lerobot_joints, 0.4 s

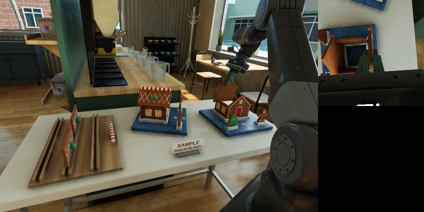R joints 47 59 36 25 98 -116, 527 -453 180, 16 44 -88, 94 -35 -1, 8. Torso joints 441. Base. Camera 44 390 429, 71 -57 -41, -61 -79 4
{"j1.pos": 47.0, "j2.pos": 59.0, "j3.pos": 35.9, "j4.pos": 24.9, "j5.pos": 97.9, "j6.pos": -115.8, "grip.pos": 7, "t1.pos": 441.2, "forward.pos": 0.0, "left.pos": 0.0, "turn_left.pos": 0.0}

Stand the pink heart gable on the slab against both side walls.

{"j1.pos": 46.9, "j2.pos": 60.3, "j3.pos": 37.8, "j4.pos": 24.6, "j5.pos": 94.9, "j6.pos": -117.1, "grip.pos": 6, "t1.pos": 441.3, "forward.pos": -0.1, "left.pos": -0.1, "turn_left.pos": 0.0}
